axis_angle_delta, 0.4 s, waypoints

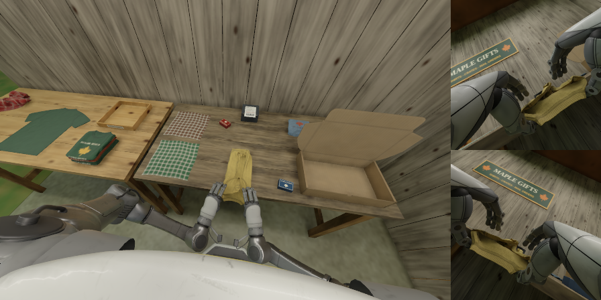R 418 -43 10, 84 22 -50, 50 8 87, 57, tips 13 16 134, 25 89 135, 6 89 135, -11 91 131. L 425 72 9, 84 -23 -50, -50 8 -87, 57, tips 13 -15 134, 25 -89 135, 7 -87 135, -11 -87 132. Base. Head 9 52. Camera 128 11 734, 61 9 -78, 15 -99 0

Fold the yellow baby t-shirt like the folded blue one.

right position: -0.2 0.0 0.2; gripper: 4.4; thumb: 0.1 0.5 0.0; index: 0.0 -0.9 0.0; middle: 0.0 -0.7 0.0; ring: 0.0 -0.9 0.0
left position: -0.2 0.0 0.3; gripper: 4.5; thumb: 0.1 -0.5 0.0; index: 0.0 0.8 0.0; middle: 0.0 0.7 0.0; ring: 0.0 0.7 0.0
base: 0.0 0.0 0.0
